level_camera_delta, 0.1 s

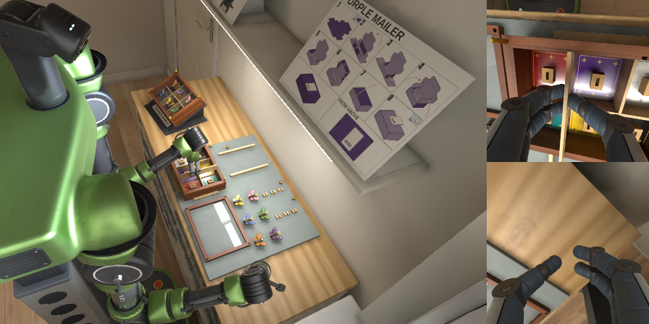R 155 1073 389, 0 100 0, -33 1 -94, 14, tips 0 -16 146, 12 15 147, -12 15 147. L -94 1101 892, 7 99 -14, -41 16 90, 0, tips 0 6 145, 12 -9 146, -12 -8 146. Base. Camera 1982, 8 75 66, 99 -11 0

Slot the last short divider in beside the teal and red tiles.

R500500500500500500499t500500500i500500500m500499500 Lt500480489i500518491m500519491 B500500500
